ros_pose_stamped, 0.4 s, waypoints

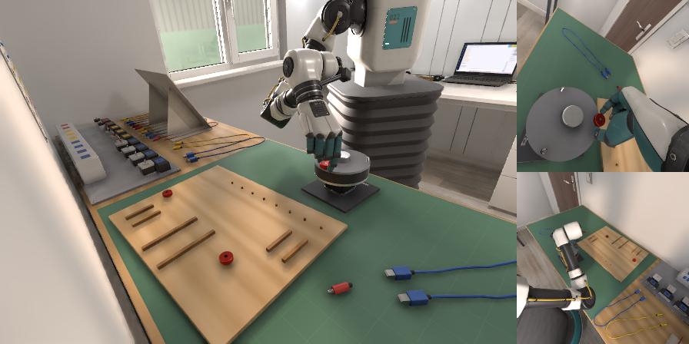R 437 -300 105, 0 -1 -100, 97 25 0, 17, tips 15 24 124, 15 69 126, 6 43 73, -10 40 64, -22 39 57. Base. Camera 975 -434 387, -88 -3 -48, 1 100 -9
pose: {position: {x: 0.4369, y: -0.3005, z: 0.1052}, orientation: {x: 0.612, y: 0.791, z: -0.005, w: 0.004}}
gripper: {position: 0.0166}
thumb: {thumb_x: 0.0150, thumb_y: 0.0244, thumb_z: 0.1242}
index: {index_x: 0.0153, index_y: 0.0693, index_z: 0.1258}
middle: {middle_x: 0.0063, middle_y: 0.0428, middle_z: 0.0729}
ring: {ring_x: -0.0100, ring_y: 0.0405, ring_z: 0.0641}
little: {little_x: -0.0218, little_y: 0.0395, little_z: 0.0574}
base: {forward: 0.0000, left: 0.0000, turn_left: 0.000}

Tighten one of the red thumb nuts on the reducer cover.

pose: {position: {x: 0.4389, y: -0.3005, z: 0.1032}, orientation: {x: 0.259, y: 0.966, z: 0.001, w: -0.003}}
gripper: {position: 0.0176}
thumb: {thumb_x: 0.0143, thumb_y: 0.0245, thumb_z: 0.1243}
index: {index_x: 0.0167, index_y: 0.0682, index_z: 0.1258}
middle: {middle_x: 0.0061, middle_y: 0.0438, middle_z: 0.0742}
ring: {ring_x: -0.0101, ring_y: 0.0402, ring_z: 0.0654}
little: {little_x: -0.0215, little_y: 0.0394, little_z: 0.0583}
base: {forward: 0.0009, left: -0.0005, turn_left: 0.000}
